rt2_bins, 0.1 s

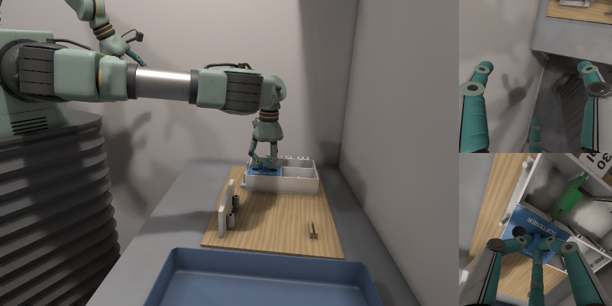R 550 -428 81, 0 2 -100, 42 -91 -2, 6, tips 0 -14 145, 5 8 143, -5 8 142. L 402 -2 338, 42 -12 -90, -36 -93 -5, 142, tips 0 82 147, 71 -41 147, -71 -41 147. Base. Camera -253 -833 433, 78 53 -33, 56 -83 -1

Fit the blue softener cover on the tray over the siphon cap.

0 128 128 128 128 128 128 255 128 121 131 135 133 132 121 133 132 128 128 128 128 128 128 0 128 128 128 128 128 128 128 128 128 128 128 128
